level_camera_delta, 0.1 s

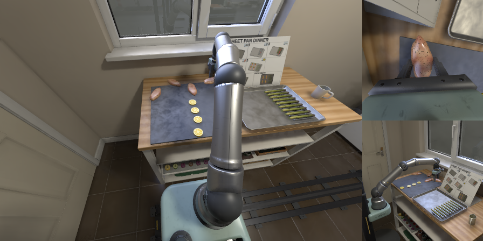R 210 443 710, 0 100 0, 41 0 -91, 54. Base. Head -8 51. Camera 518, 0 77 63, 100 0 0

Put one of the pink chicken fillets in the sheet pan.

R512451487500484500496 B500500500
